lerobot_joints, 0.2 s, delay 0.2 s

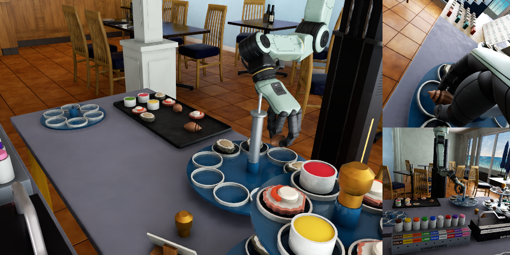R joints -28 8 90 35 -87 -73, 420 324 105, 0 0 -100, -23 97 0, 27, tips 20 30 149, 31 75 150, 8 79 150, -13 52 68. Torso joints 826. Base. Camera 903 1034 517, -27 -86 -43, -96 29 1
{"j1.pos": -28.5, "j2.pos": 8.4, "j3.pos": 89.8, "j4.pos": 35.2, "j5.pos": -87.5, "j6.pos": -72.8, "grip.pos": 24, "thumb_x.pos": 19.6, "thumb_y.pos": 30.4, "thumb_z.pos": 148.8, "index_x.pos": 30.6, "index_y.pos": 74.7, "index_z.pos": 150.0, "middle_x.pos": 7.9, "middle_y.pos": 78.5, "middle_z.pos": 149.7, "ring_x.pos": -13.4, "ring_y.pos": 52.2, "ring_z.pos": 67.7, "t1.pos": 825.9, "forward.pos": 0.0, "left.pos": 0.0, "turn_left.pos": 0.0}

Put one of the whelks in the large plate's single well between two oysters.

{"j1.pos": -30.5, "j2.pos": 9.5, "j3.pos": 83.7, "j4.pos": 36.0, "j5.pos": -83.7, "j6.pos": -76.6, "grip.pos": 11, "thumb_x.pos": 20.6, "thumb_y.pos": 43.5, "thumb_z.pos": 145.9, "index_x.pos": 29.7, "index_y.pos": 68.6, "index_z.pos": 148.2, "middle_x.pos": 7.7, "middle_y.pos": 72.5, "middle_z.pos": 147.8, "ring_x.pos": -13.3, "ring_y.pos": 52.3, "ring_z.pos": 67.8, "t1.pos": 825.9, "forward.pos": -0.1, "left.pos": 0.0, "turn_left.pos": 0.0}
